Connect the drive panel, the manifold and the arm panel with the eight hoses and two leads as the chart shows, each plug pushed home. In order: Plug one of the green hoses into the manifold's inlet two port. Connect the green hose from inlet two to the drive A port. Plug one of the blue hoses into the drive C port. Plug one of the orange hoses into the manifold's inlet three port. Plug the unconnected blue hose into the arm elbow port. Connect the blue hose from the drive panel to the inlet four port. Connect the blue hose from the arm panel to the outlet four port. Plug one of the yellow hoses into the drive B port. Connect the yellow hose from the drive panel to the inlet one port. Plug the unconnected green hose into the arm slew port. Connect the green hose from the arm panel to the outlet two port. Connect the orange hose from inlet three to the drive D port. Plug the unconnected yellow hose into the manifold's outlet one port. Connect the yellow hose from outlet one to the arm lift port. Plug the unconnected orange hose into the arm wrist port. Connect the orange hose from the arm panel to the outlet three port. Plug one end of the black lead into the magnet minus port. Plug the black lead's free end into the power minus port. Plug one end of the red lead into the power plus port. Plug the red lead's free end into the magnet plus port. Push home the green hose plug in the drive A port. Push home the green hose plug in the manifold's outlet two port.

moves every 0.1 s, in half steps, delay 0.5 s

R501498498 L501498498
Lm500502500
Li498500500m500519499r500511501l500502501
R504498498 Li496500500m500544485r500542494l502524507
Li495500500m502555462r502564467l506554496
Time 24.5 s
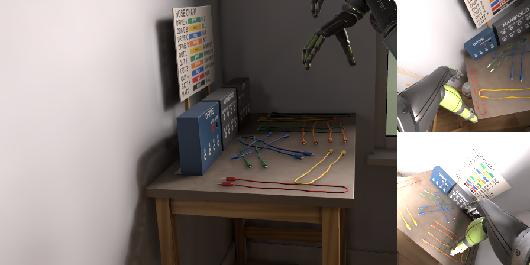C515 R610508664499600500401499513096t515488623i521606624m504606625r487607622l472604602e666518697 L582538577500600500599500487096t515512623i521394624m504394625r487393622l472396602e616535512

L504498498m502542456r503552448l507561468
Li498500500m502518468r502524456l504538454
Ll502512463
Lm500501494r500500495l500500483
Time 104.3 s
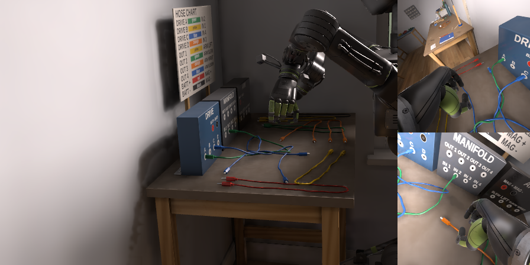C515 R570607688494598482406500534013t517527606i517567608m506543574r490540566l478539560e628531752 L548585616477597508531500595009t518470607i518436608m507457574r490460566l479461559e571516567

hold
R502498497
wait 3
R498506492499506502500
R493516480499512502500
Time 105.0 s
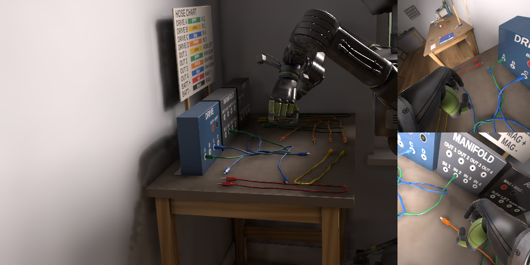C515 R570607688494598482406500534013t517527606i517567608m506543574r490540566l478539560e628530751 L548585616477597508531500595009t518470607i518436608m507457574r490460566l479461559e571516567

R489526468500516500500
R486532461500518500500
R489534468502516501500
R493530480502512501500
R499526490
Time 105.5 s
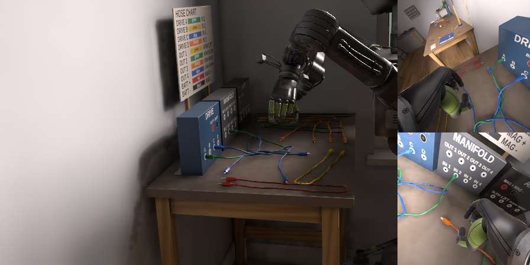C515 R570608687493598482407500536013t517527606i517567608m506543574r490540566l478539560e627531751 L548585616477597508531500595009t518470607i518436608m507457574r490460566l479461559e571516567

R503524499
R503518502
R502512501e497502498
R501506498
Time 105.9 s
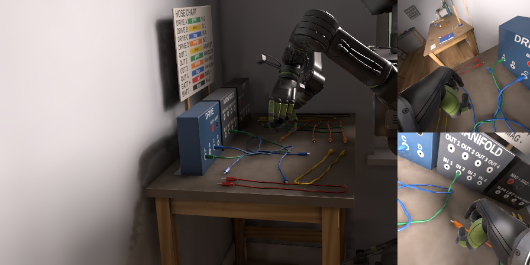C515 R567615680491598483412500547013t517527606i517567608m506543574r490540566l478539560e614534742 L548586616477597508531500595009t518470607i518436608m507457574r490460566l479461559e571516567

hold
hold
hold
Rt500500501i500499500
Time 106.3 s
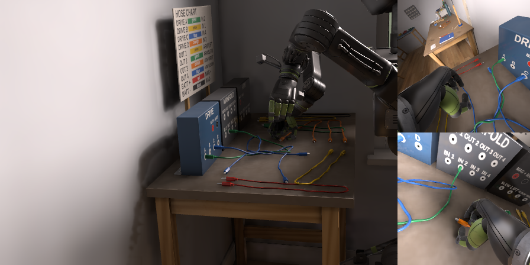C515 R566620680490598484413500549013t517527606i517567608m506543574r490540566l478539560e611538740 L548585616477597508531500595009t518470607i518436608m507457574r490460566l479461559e571516567

R502500501t501504501i501495501
R502496501i501495500
Rt501504500i501495500
R502498501500500500500t500503500i500495500
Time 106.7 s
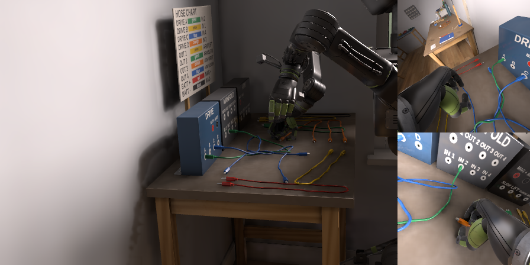C515 R566621679490598483413499549013t517527606i517567607m506543574r490540566l478539560e611538739 L548585616477597508531500595009t518470607i518436608m507457574r490460566l479461559e571516567

R503498499i500495500
Rt499497500i500495500
Rt500496500
Rt501505497i501495497m500500499r500500499l501500499
Rt501513495i502490494m500500497r500500497l501500497
